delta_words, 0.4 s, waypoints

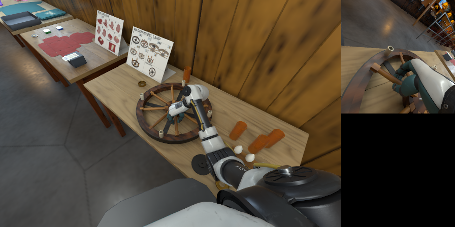R 29 639 450, 0 100 0, -100 0 -7, 13, tips 14 32 124, 23 60 125, 6 60 126, -10 43 55, -22 42 51. Base. Camera 1503, 0 78 62, 100 0 0

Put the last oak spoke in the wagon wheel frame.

R right 1 down 4 away 1 ccw 2 close 13t500510497i499496499m500494497r500500500l501500501 B500500500
